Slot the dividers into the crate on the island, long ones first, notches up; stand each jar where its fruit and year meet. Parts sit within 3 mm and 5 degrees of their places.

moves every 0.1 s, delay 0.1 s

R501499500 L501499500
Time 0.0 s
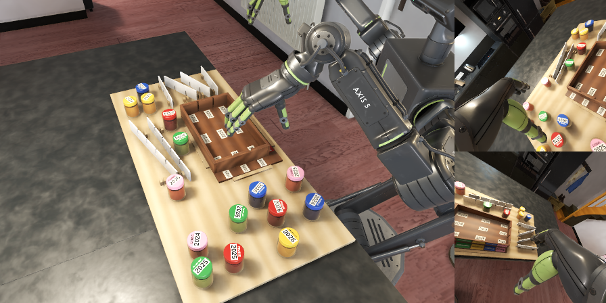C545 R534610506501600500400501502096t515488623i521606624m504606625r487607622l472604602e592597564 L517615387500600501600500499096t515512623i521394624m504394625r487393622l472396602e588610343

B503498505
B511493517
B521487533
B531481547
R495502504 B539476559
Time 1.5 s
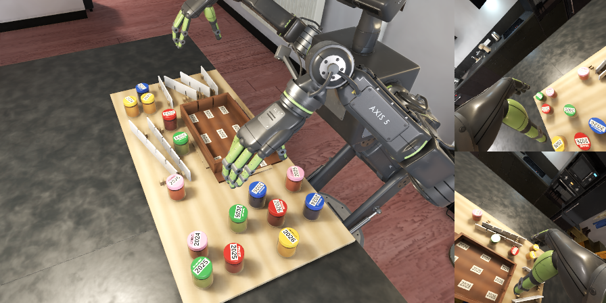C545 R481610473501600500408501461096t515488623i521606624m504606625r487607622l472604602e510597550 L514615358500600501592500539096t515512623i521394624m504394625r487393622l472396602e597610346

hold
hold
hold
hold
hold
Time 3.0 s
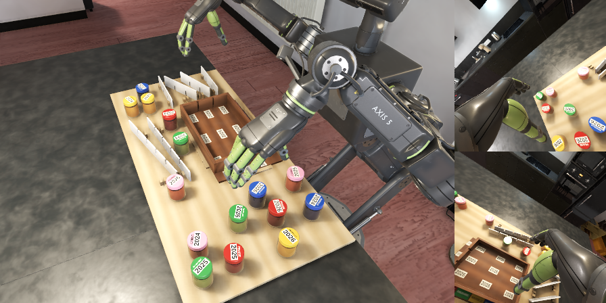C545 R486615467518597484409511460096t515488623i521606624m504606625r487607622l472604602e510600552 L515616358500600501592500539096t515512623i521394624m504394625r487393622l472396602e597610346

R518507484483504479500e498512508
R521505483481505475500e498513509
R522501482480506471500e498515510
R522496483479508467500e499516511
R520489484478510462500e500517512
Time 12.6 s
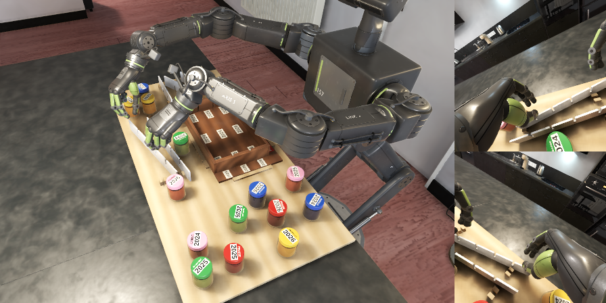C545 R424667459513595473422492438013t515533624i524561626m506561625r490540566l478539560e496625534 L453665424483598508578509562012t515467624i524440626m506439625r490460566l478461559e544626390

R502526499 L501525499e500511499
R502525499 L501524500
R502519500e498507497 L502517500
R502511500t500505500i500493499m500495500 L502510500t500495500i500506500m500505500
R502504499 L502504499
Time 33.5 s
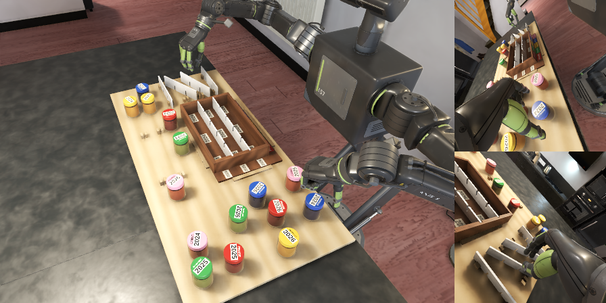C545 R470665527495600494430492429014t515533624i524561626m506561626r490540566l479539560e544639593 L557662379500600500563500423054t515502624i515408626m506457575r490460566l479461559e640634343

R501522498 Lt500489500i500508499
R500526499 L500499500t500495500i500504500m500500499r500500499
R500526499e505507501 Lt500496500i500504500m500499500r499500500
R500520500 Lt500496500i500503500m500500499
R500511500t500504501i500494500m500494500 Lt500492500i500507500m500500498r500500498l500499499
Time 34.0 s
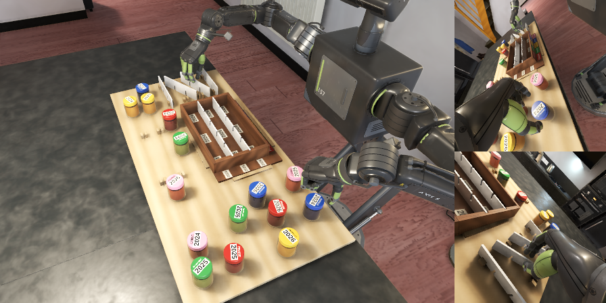C545 R470677527496600493431492428014t515533624i524561626m506561626r490540566l479539560e546641594 L557662379500600500563500423040t515491624i515415625m506456574r490460566l479461559e640633343

R501506500t500504501 Lt500498500i500503500m500501500r501500500l500499500
Rt500505500i500493500m500494500 Lt500502500i500499500m500500501l500500501
R500500500t500507499i500494499m500494499 Lr500500501
Rt500507499
Rt500503499i499497499m500499499
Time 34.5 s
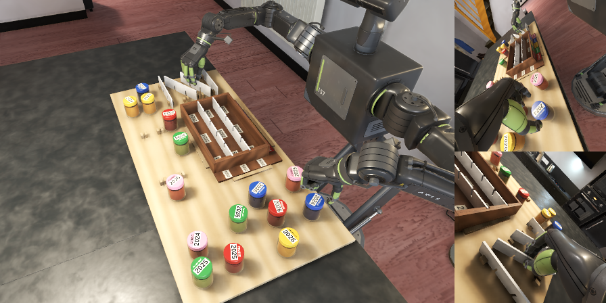C545 R470679527496600493431492428001t515538625i525553626m507554626r490540566l479539560e546641594 L557662379500600500563500423039t515490624i515417625m506456574r490460566l479461560e640633343

Rt501507497i498496498m499497498r500500499l500500499
R500498499t501511495i498494497m499495497r500500497l501500497
R500493499t502512496
R501486500i499494498r500500497
R501475500r500500497l501500497
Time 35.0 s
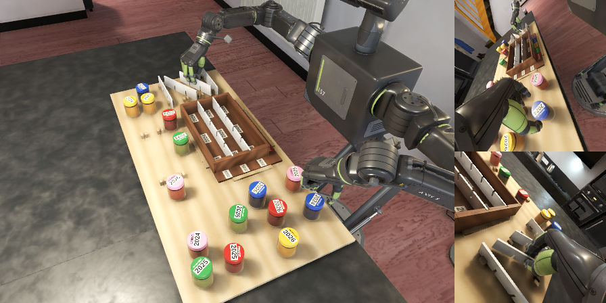C545 R470676527496600494431492428000t515539624i524553625m506554625r490540563l479539557e546641594 L557662379500600500563500423039t515490624i515416625m506456574r490460566l479461560e640633343

R501465499
R502459495500498500500t501511496r500500497
R505459489500496500500r500500497l500500498
R511471474501490500500
R516486460501485500500
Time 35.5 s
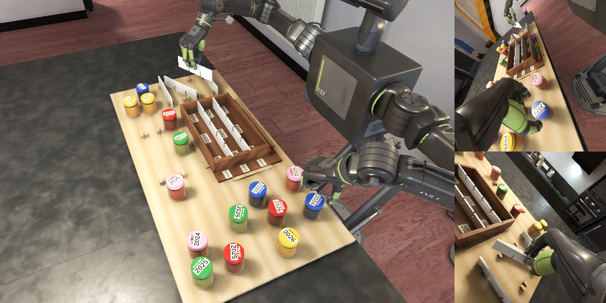C545 R471659523495600493434492425000t515539624i524552625m506554625r491540559l479539554e542637592 L557662379500600500563500423039t515490624i515416625m506456574r490460566l479461560e640633343

R519496453500482500500r499501499l500501499
R520499451500481500500
R520500451500481499500
R520500451499481499500r500501499l500501499e476476481
R520499451499481500500e476476479
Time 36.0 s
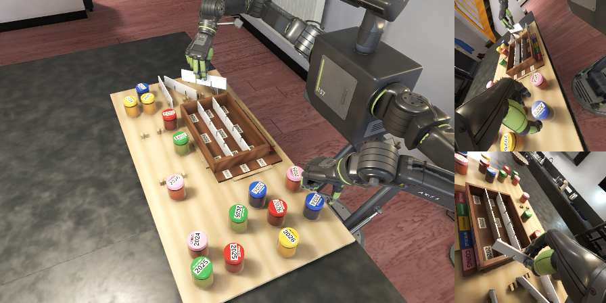C545 R482657498499600493463493407000t515539624i524552625m506554625r490540558l479540552e531628586 L557662379500600500563500423039t515490624i515416625m506456574r490460566l479461560e640633343

R520498452499481501500e475477475
R520500452500482500500r500502499l500501499e474479472
R520500452500482500500e473480467
R520499452499481499500e473483463
R520499452499481499500e474486460
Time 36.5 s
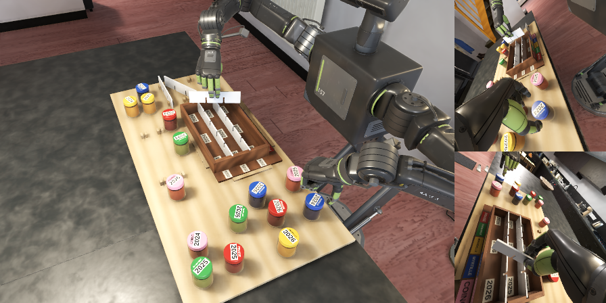C545 R492657472501600493497493400000t515539624i524552625m506554625r490542556l478541551e517615571 L557662379500600500563500423039t515490624i515416625m506456574r490460566l479461560e640633343

R520499452499481500500e475489456
R520499453499482500500e477492454
R520499455499483500500e480495454
R518500459499484500500e483499455
R514507470500488500500e487504465
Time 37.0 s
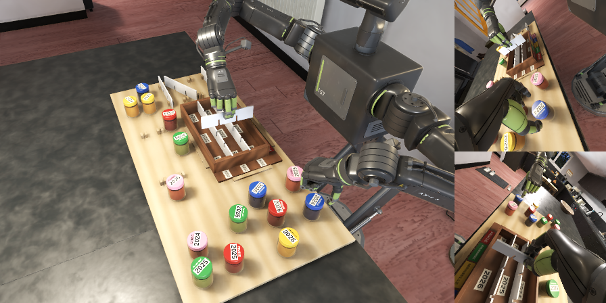C545 R502657446504600493530493405000t515539624i524552625m506554625r490543556l478542551e504609547 L557662379500600500563500423039t515490624i515416625m506456574r490460566l479461560e640634343

R509513481500492500500e491506476
R504513491499496500500
R502510499
R501505502
hold
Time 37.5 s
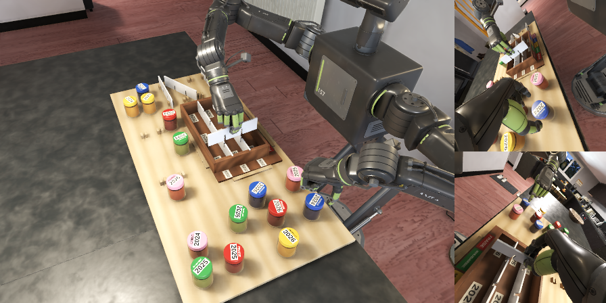C545 R505663439505600494540492409000t515539624i524552625m506554625r490543556l478542551e499612536 L557662379500600501563500423039t515490624i515416625m506456574r490460566l479461560e640633343

hold
hold
hold
hold
R500498503
hold
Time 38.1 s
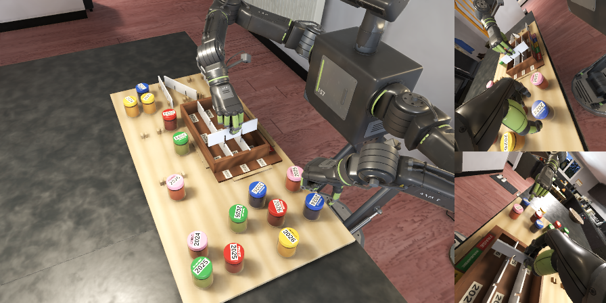C545 R505663439505600494540492409000t515539624i524552625m506554625r490543556l478542551e499612537 L557662378500600501563500423039t515490624i515416625m506456574r490460566l479461560e640633343

hold
hold
R501500501499501501500
R501501502499502502500
R501501502499503502500
R502501502499503502500
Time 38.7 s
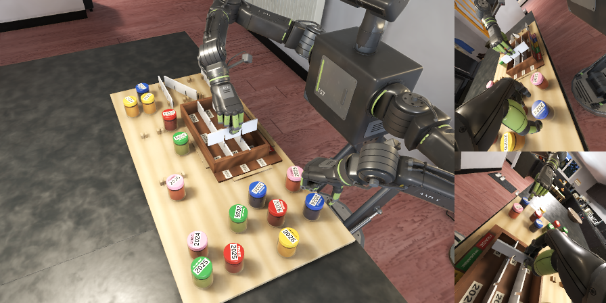C545 R505663439502600493538492408000t515539624i524552625m506554625r490543556l478542551e500612538 L557662378500600501563500423039t515490624i515416625m506456574r490460566l479461560e640633343

R502502502499503503500
R501502502499503502500
R501503501
R501504501
R502504502
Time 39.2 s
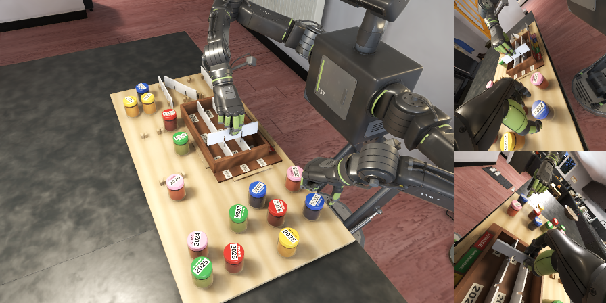C545 R505665439499600491535492406000t515539624i524552625m506554625r490543556l478542551e500611539 L557662379500600501563500423039t515490624i515416625m506456574r490460566l479461560e640633343

R502502502501500500500
R501502502501500498500
R500503501501500497500
R499506501501500497500
R499508500501500498500
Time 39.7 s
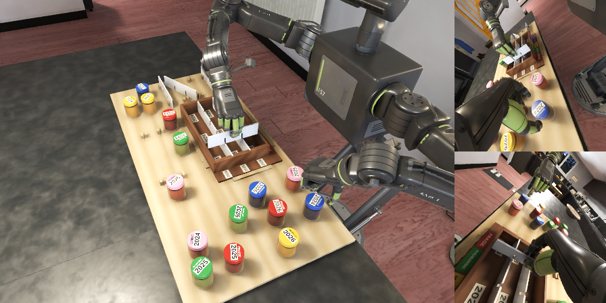C545 R506667439502600493534493406000t515539624i524552625m506554625r490543556l478542551e500612538 L557662378500600501563500423039t515490624i515416625m506456574r490460566l479461560e640633343

R499508501
R500508501
R501507501500500500500e500500498
R501507501t503511496
R500507501
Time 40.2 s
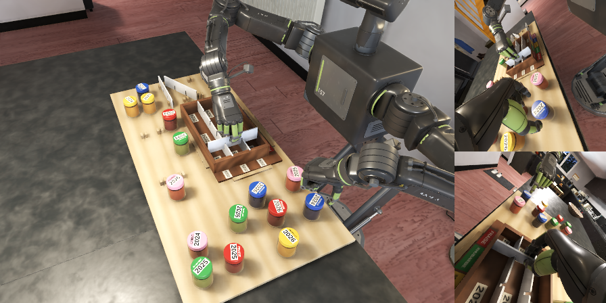C545 R505672439504600494534493406000t515538624i524552625m506554625r490543556l478542551e499614537 L557662379500600501563500423039t515490624i515416625m506456574r490460566l479461560e640634343

R500509502
R500509502
R500508502
R501505501
R501503501
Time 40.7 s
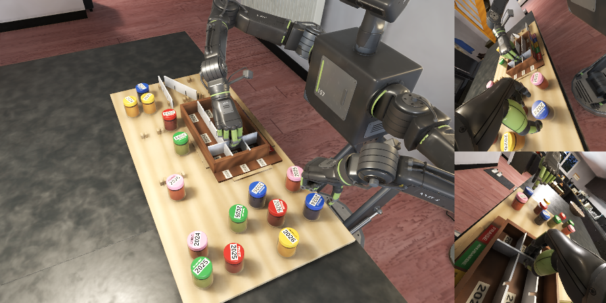C545 R505677439504600494534493406000t515538624i524552625m506554625r490543556l478542551e498616537 L557662379500600501563500423039t515490624i515416625m506456574r490460566l479461560e640634343

hold
hold
Rt501508497i498495498m500496498
R500499501t500503499i499498499m500499499
Rt500499500i500501500m500501500
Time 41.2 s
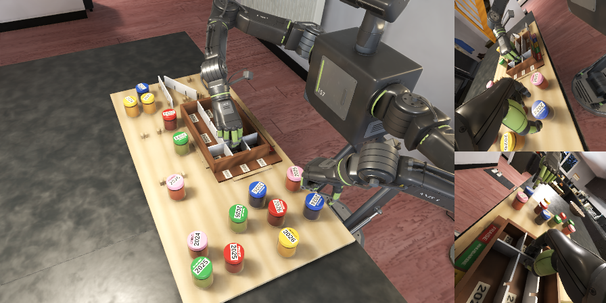C545 R505677439504600494534493406000t515538624i524552625m506554625r490543556l478542551e498617537 L557662378500600501563500423039t515490624i515416625m506456574r490460566l479461560e640634343

R501498501t500497500i501504500m500504500
R501492502t500495500i500505500m500505500
R501485502t500495500i500508500m500506500r500500503l500499504
R501476502t500498500i500506500r500499504l500499503e503489500
R500469502i500503500r500498507l501498506e505484503
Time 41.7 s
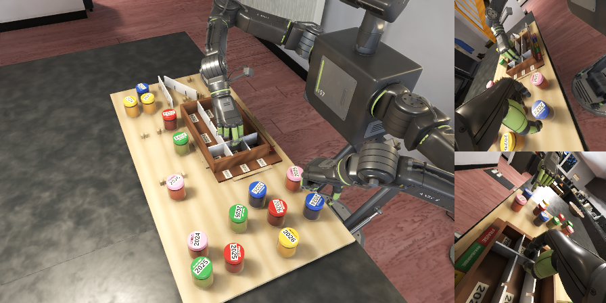C545 R505672439504600494534493406013t515532624i524560625m506560625r490542559l478541554e499614537 L557662379500600501563500423039t515490624i515416625m506456574r490460566l479461560e640634343

R496466506500503500500r500499504l500499503
R491469513500507500500r500501503l500500503
R483480523500512500500r500500502l500500502
R477494530500516500500
R473501534500518500500r500500502e513499532
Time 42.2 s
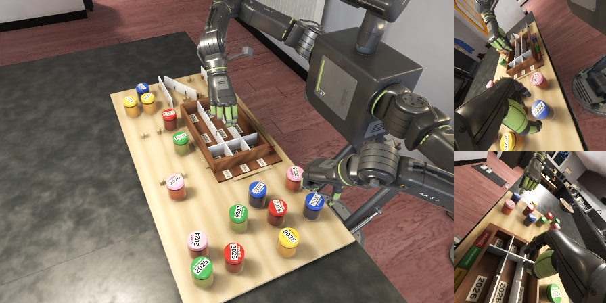C545 R500660445503600494522493403013t515533624i524561625m506561625r490541564l478540558e502609543 L557662378500600501563501423039t515490624i515416625m506456574r490460566l479461560e640634343

R473501534500518500500r500500502l501500501e514499530
R474500533500518500500r500499501e514501528
R474501532500518500500r500499501e514503527
R474501533500518501500
R474501533500518501500
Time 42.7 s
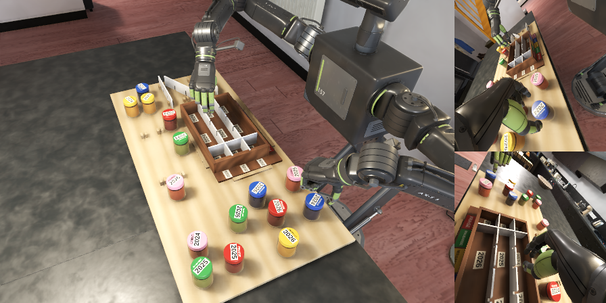C545 R484661465500600493485493401013t515533624i524561625m506561625r490540566l479539559e511610562 L557662379500600501563501423039t515490624i515416625m506456574r490460566l479461560e640633343

R473500533500519500500
R473500533501518500500
R473500533501518501500e513503516
R474501532500518501500
R475500532500518500500
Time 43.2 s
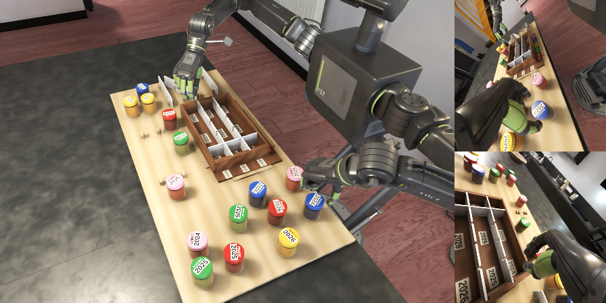C545 R469662482497600493453493412013t515533624i524561625m506561625r490540566l479539559e518614572 L557662379500600501563500423039t515490624i515416625m506456574r490460566l479461560e640634343

R474501533500519500500e508513513
R473501533500519501500e507511511
R474501533500518500500
R474500532500518500500
R474501531501518501500
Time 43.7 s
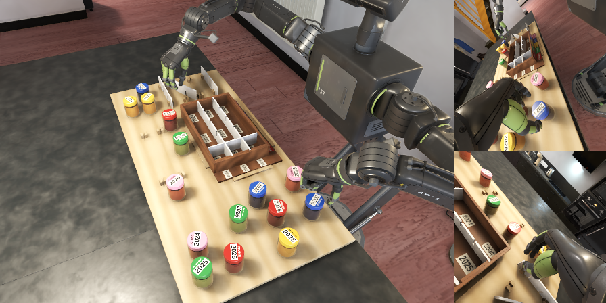C545 R457663498496600494428493431013t515533624i524561625m506561625r490540566l479539559e522618577 L557662379500600500563500423039t515490624i515416625m506456574r490460566l479461560e640633343

R476501529501517501500
R478501528500516500500
R481500523500513500500
R485500518500510501500
R491499512500507501500
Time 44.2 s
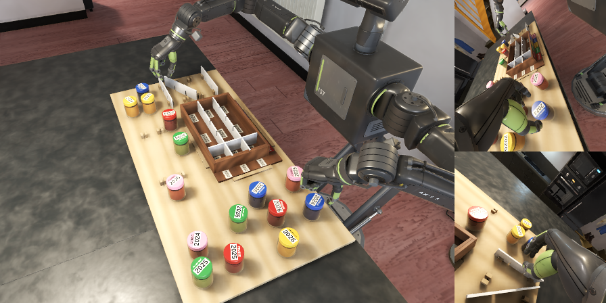C545 R444664513494600496411492455013t515533624i524561625m506561625r490540566l479539559e523620579 L557662379500600500563500423039t515490624i515416625m506456574r490460566l479461560e640633343

R495499508500504500500
R498499503501502500500
hold
R501499500500500500500
hold
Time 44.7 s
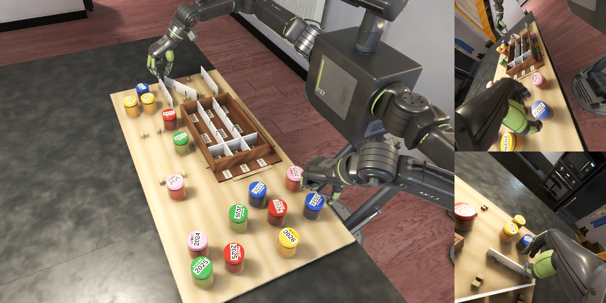C545 R442664515493600497409493459013t515533624i524561625m506561625r490540566l479539559e523620579 L557662379500600500563500423039t515490624i515416625m506456574r490460566l479461560e640633343

R501499500
hold
R502503499
R502508499
R502516500
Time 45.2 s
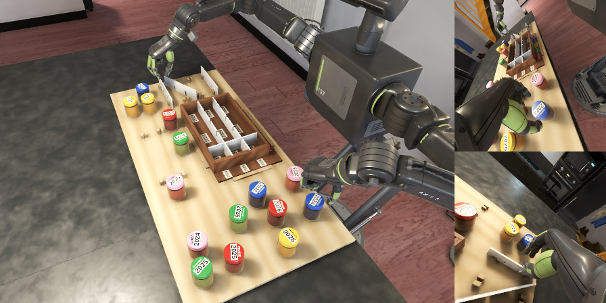C545 R442666515494600497409493459013t515533624i524561625m506561625r490540566l479539559e523621579 L557662379500600500563500423039t515490624i515416625m506456574r490460566l479461560e640633343

R501522500
R501525500
R501524500
R501518500
R501512500t500504500i500495500m500496500
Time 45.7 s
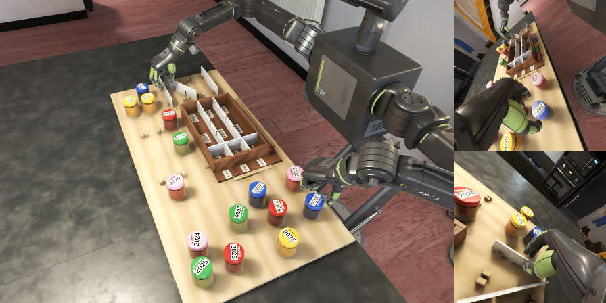C545 R443677515494600497409493459013t515533624i524561625m506561625r490540566l479539559e522624579 L557662379500600500563500423039t515490624i515416625m506456574r490460566l479461560e640633343

R501505500
Ri500495500m500496500
Rt500504500i499495500m500495500
R500499500i500495500
Rt500504500i500495500m500495500
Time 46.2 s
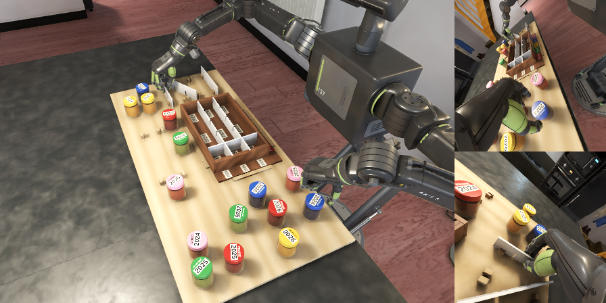C545 R443679515494600496409493459002t515538624i524554626m506555625r490540566l479539559e522624579 L557662379500600500563500423039t515490624i515416625m506456574r490460566l479461560e640633343

Rt500501500i500498500m500499500
Rt501506498i499497498m500499499r500500499
Rt501510496i498495497m499497497r500500497l500500497
R501500500t501512495i498494497m499496497
R502499499t501511496r500500497
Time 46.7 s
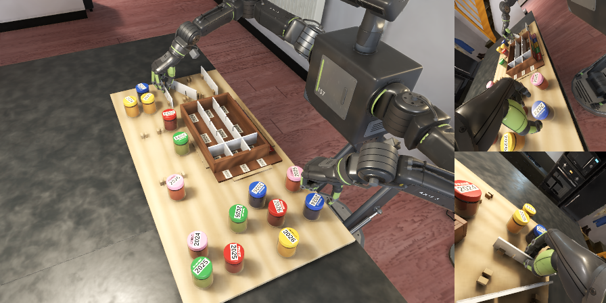C545 R442680515494600496409493459000t515539624i524553625m506554625r490540564l479540558e522624579 L557662379500600500563500423039t515490624i515416625m506456574r490460566l479461560e640633343

Rm500495499r500500497l501501498
R501499500l501501498
Ri498493498m500495498r500500497l501501498
Rr500500497l500500498
R501496500
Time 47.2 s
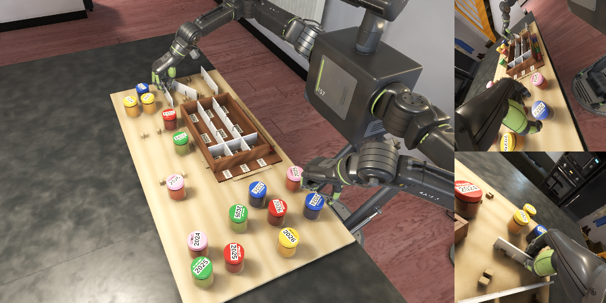C545 R443680514493600496409493459000t515539624i524553626m506553625r491540560l479541554e522624579 L557662379500600500563500423039t515490624i515416625m506456574r490460566l479461560e640633343

R501490500r499501497l500500498
R501481500
R501470501
R502462500500499500500m500496498r500501499l500501499
R504456497500498500500
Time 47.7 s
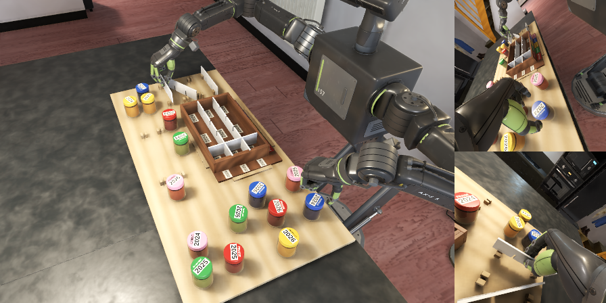C545 R443668514493600496409492459000t515539624i523553626m506554625r490541557l479541552e523623579 L557662379500600500563500423039t515490624i515416625m506456574r490460566l479461560e640633343

R509463491500494500500
R517478483501488500500r500502499
R522490477501483500500
R524496475500481500500
R524499475500481500500
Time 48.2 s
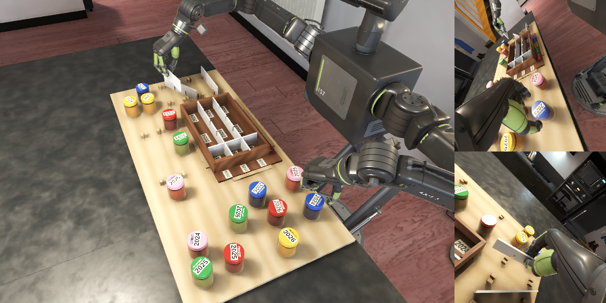C545 R451657505494600496421493439000t515539624i523553626m507554625r490543556l478542551e522621578 L557662379500600500563500423039t515490624i515416625m506456574r490460566l479461560e640633343

R524500475500482500500
R524500475500482500500
R524499475499482499500e496495495
R523499475499482499500
R523499475500481500500
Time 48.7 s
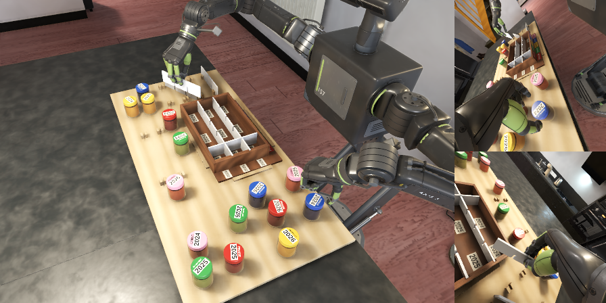C545 R464657491496600493446493416000t515539624i523553626m507554625r490543556l478542551e520619576 L557662379500600500563500423039t515490624i515416625m506456574r490460566l479461560e640633343

R524500475500481500500
R524499475500482500500
R524499475500482500500
R524499475500482500500e490494487
R524499475500482499500e490493486
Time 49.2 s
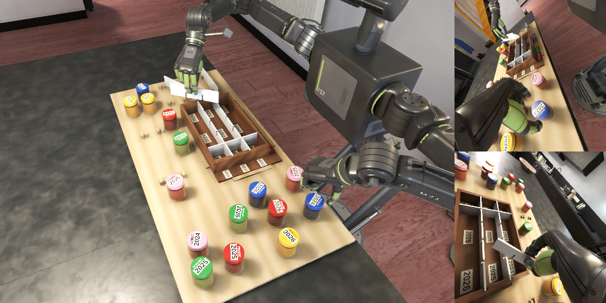C545 R476657477499600493478493403000t515539624i523553626m507554625r490543556l478542551e515617570 L557662379500600500563500423039t515490624i515416625m506456574r490460566l479461560e640633343

R524499475500482499500e488495483
R523500475499482500500e488496482
R523500475499481500500
R524499475500481500500
R524499475500482500500
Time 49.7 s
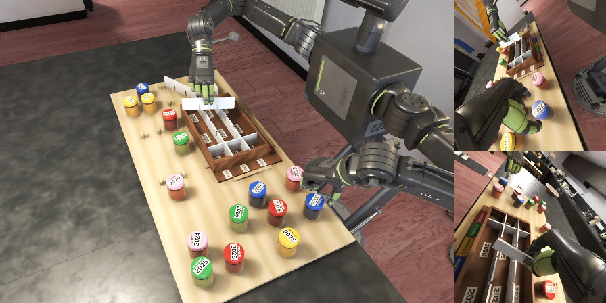C545 R489657463501600493512493401000t515539624i523553626m507554625r490543556l478542551e508615560 L557662379500600500563500423039t515490624i515416625m506456574r490460566l479461560e640634343

R523499477500483499500
R522499478500483499500
R519503482500486500500e491498480
R514511487499490500500
R508514493499494500500 L501499501
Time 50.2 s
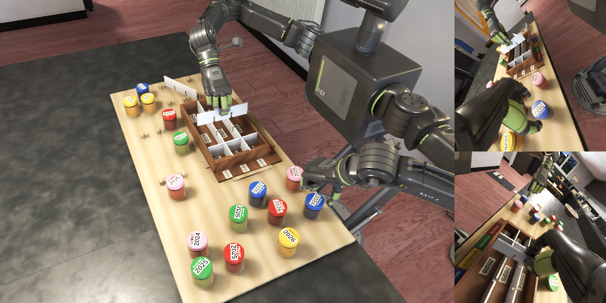C545 R499660452504600494539493408000t515539624i523553626m507554625r490543556l478542551e503615549 L557662378500600501563500423039t515490624i515416625m506456574r490460566l479461560e640633343

R504512498
R501507501
hold
hold
hold
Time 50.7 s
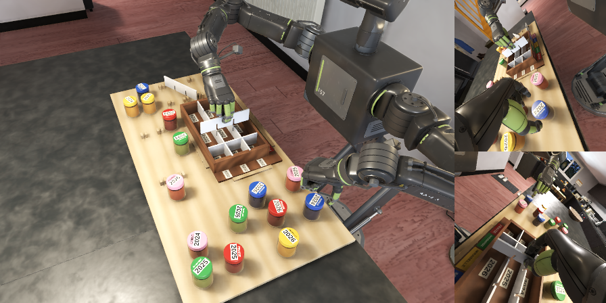C545 R499663452504600494541492409000t515539624i523553626m507554625r490543556l478542551e502617548 L557662378500600501563500423039t515490624i515416625m506456574r490460566l479461560e640633343

hold
hold
hold
R500498502
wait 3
R501501501499501501500
R502502502498502501500
R502503502498502501500
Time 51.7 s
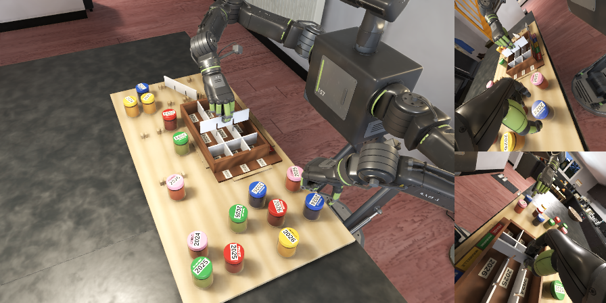C545 R499664452503600493540492409000t515539624i523553626m507554625r490543556l478542551e502617549 L557662378500600501563500423039t515490624i515416625m506456574r490460566l479461560e640633343

R501503502498502501500
R501504502
R501504502
R501503501
R502502501500500499500
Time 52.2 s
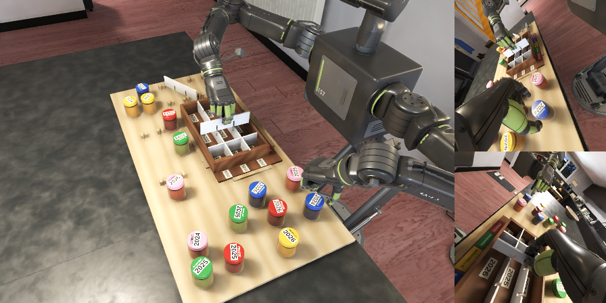C545 R500666452502600491538490408000t515539624i523553626m507554625r490543556l478542551e503618551 L557662378500600501563500423039t515490624i515416625m506456574r490460566l479461560e640633343

R501502501501500498500
R500503501501500497500
R499506500501500497500
R499507500501500498500
R500508501501500499500
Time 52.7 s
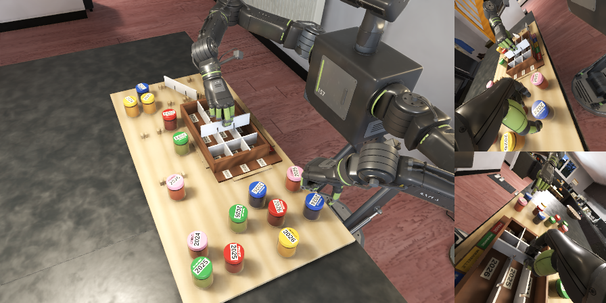C545 R500668452506599492537490408000t515539624i523553626m507554625r490543556l478542551e502620550 L557662378500600501563500423039t515490624i515416625m506456574r490460566l479461560e640633343

R501508502
R501507502e500500500
R500507501
R500508500t502510497
R501510501
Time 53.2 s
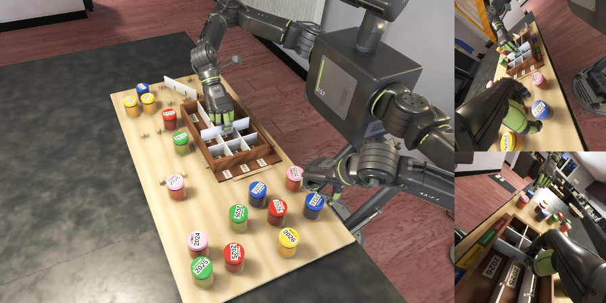C545 R500673452507599493537491408000t515539624i523553626m507554625r490543556l478542551e501621549 L557662379500600501563500423039t515490624i515416625m506456574r490460566l479461560e640633343

R501509501
R501507502
R501505501
R500503501
hold
